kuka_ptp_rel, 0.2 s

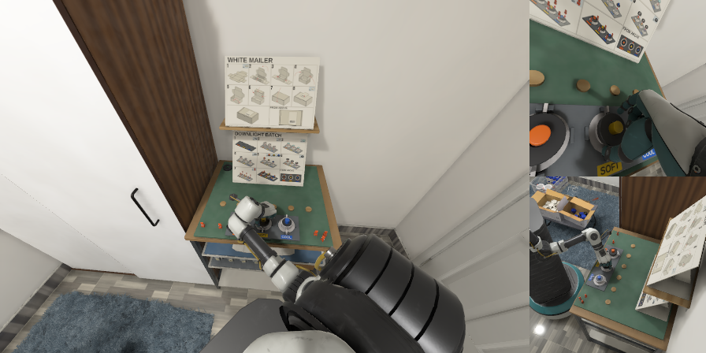R joints 6 8 90 -29 -90 79, 406 -382 57, 0 0 -100, 16 -99 0, 42, tips 15 7 125, 15 86 126, 6 43 70, -10 41 60, -22 40 55. Torso joints 444. Base. Head -43 42. Camera 52 -60 754, 54 -51 -67, -68 -73 0

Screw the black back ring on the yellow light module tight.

PTP_REL {A1 -5.23, A2 3.94, A3 5.90, A4 8.34, A5 9.30, A6 -15.41}
GRIP(42.1)
SET_middle({middle_x 0.0, middle_y 1.1, middle_z 0.9})
SET_little({little_x -0.8, little_y 0.8, little_z 0.5})
